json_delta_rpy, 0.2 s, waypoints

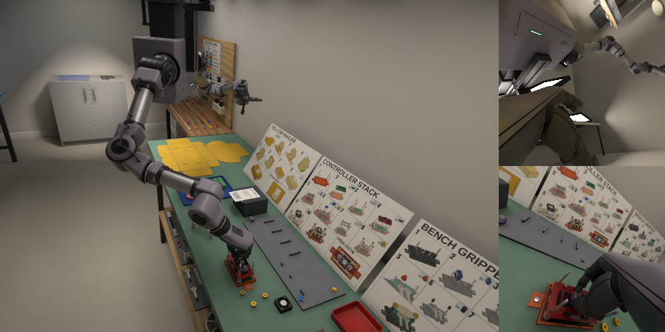R 449 -570 56, 5 1 -100, 97 25 5, 0, tips 15 36 124, 21 56 125, 5 45 63, -12 43 55, -28 41 51. L 358 107 416, 74 -64 18, 66 65 -39, 96, tips 15 12 123, 26 -105 124, 5 -106 125, -16 -106 122, -40 -102 103. Base. Camera 535 -1269 727, -10 89 -44, 99 15 7

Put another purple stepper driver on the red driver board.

{"right": {"position": {"x": 1.1, "y": 0.3, "z": -1.8}, "thumb": {"thumb_x": 2.0, "thumb_y": 7.0, "thumb_z": -2.0}, "index": {"index_x": 0.0, "index_y": -6.0, "index_z": -2.0}, "middle": {"middle_x": 0.0, "middle_y": 0.1, "middle_z": 0.0}, "ring": {"ring_x": 0.2, "ring_y": -0.8, "ring_z": 0.7}, "little": {"little_x": 0.2, "little_y": 0.1, "little_z": 0.0}}, "left": {"position": {"x": 0.1, "y": 0.1, "z": -0.2}, "thumb": {"thumb_x": -0.1, "thumb_y": -0.1, "thumb_z": 0.0}, "index": {"index_x": 0.0, "index_y": 0.1, "index_z": 0.0}, "middle": {"middle_x": 0.0, "middle_y": 0.1, "middle_z": 0.0}}}
